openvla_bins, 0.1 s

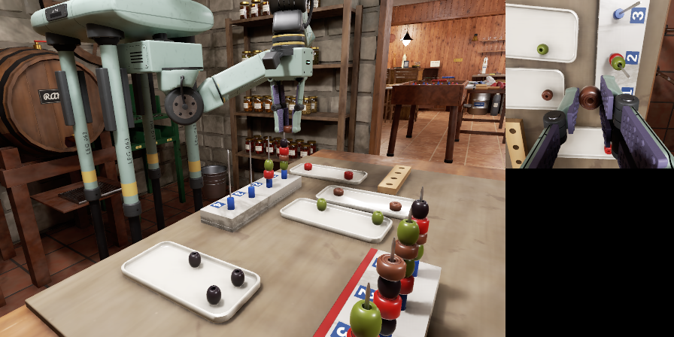R 77 -96 668, 4 96 29, -84 -13 53, 21. Base. Camera 291, -3 -96 -29

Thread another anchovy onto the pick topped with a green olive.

118 126 130 128 128 128 40 128 128 128
